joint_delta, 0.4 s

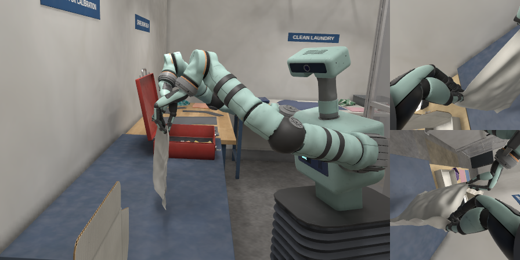R joints 107 45 -50 61 125 -91 -26, 654 -82 307, 44 -2 -90, 5 100 0, 0, tips 12 34 105, 18 45 106, 4 45 107. L joints 107 37 -43 63 98 -121 82, 656 97 307, 0 0 -100, -100 0 0, 0, tips 11 -35 105, 19 -39 105, 5 -41 107. Torso joints 187. Base. Camera 824 1037 528, -25 -94 -23, -97 25 4

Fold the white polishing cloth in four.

R452527531588428576430500t502514495i499492497m499491496 L497494500489486513486501t504481492i497510495m499509495 B500500500
